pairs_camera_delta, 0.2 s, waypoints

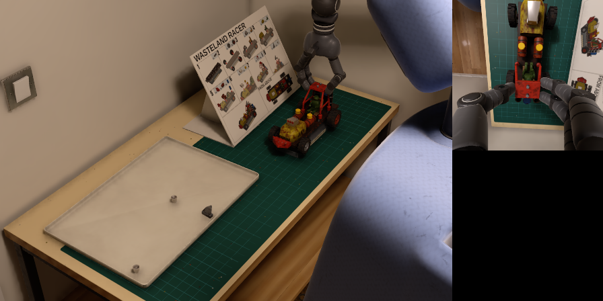R 277 -195 1937, 2 81 59, -81 -33 48, 44, tips 0 -33 176, 15 33 178, -15 33 178. Base. Camera 1151, -1 -80 -59

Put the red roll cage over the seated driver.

position x=-2 y=+2 z=+1 rotation rx=+0.4 ry=-0.2 rz=+1.1 grip=-14 thumb thumb_x=+0 thumb_y=+9 thumb_z=-3 index index_x=+0 index_y=-8 index_z=-2 middle middle_x=+0 middle_y=-8 middle_z=-2 | base forward=+0 left=+0 turn_left=+0.0
